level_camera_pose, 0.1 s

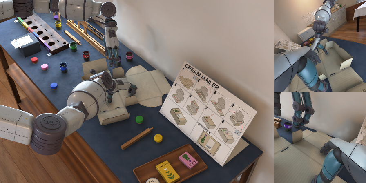R -95 1301 1257, -6 98 17, 88 -3 48, 101, tips 21 -4 153, 30 118 155, 7 118 153. L -154 1189 1430, -9 99 -8, -34 4 94, 78, tips 22 -9 153, 30 -106 155, 6 -108 155. Base. Camera 1324, 0 71 70, 100 0 0
R476825564494598517588497548101t500500500i500500500m500500500 L461797607491599492466504594078t500500500i500500500m500500500 B500500500

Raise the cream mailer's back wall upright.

R475824564493598518585496553095t501505501i500498500m499496501 L464798607488599492466503594071t499497500i500504500m500505500
